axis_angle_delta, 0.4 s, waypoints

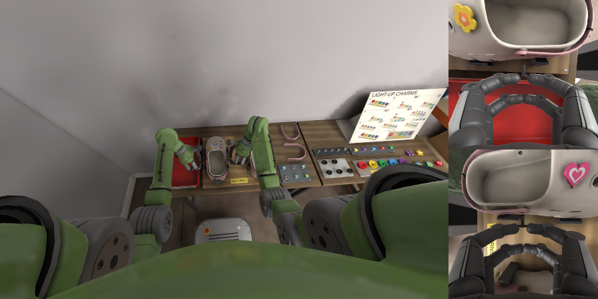R 444 -84 53, -18 39 -90, 98 1 -19, 10, tips 19 -13 130, 18 13 130, -18 7 129, -18 -7 129. L 441 108 55, -5 -34 -94, -100 -1 6, 10, tips 19 13 131, 18 -13 131, -18 -7 130, -18 7 130. Base. Head -5 60. Camera 100 -6 779, 50 -4 -87, -9 -100 0

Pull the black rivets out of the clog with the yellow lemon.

right position: 0.1 -2.0 -2.0; rotation: -0.84 -0.54 0.04 16.7; gripper: 0.0; thumb: 0.0 0.3 -0.2; index: 0.0 -0.3 -0.2; middle: 0.0 -0.2 -0.1; ring: 0.0 0.1 -0.1
left position: -1.0 5.9 -1.6; rotation: 0.97 -0.23 -0.10 14.1; gripper: 0.0; thumb: 0.0 -0.3 -0.2; index: 0.0 0.4 -0.2; middle: 0.0 0.2 -0.1; ring: 0.0 -0.2 -0.1
base: 0.0 0.0 0.0
head: 0.2 0.0
